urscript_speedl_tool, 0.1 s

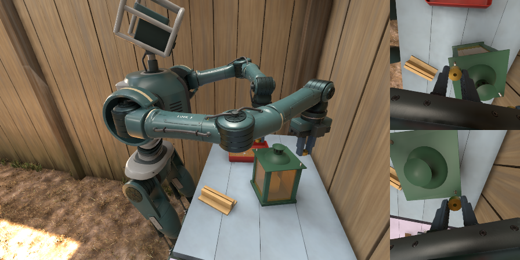R 348 373 534, 0 100 0, 98 0 20, 23. L 226 378 644, 0 100 1, 95 0 -31, 23. Base. Camera 614, -3 45 89, 100 6 0

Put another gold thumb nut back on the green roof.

speedl(in_tool([0.004, -0.001, 0.009, -0.01, 0.04, -0.06]), a=5) # right
rq_move(254) # right
speedl(in_tool([0.000, 0.000, 0.000, -0.04, 0.00, -0.02]), a=5) # left
rq_move(254) # left
set_base([0.000, 0.000, 0.00])
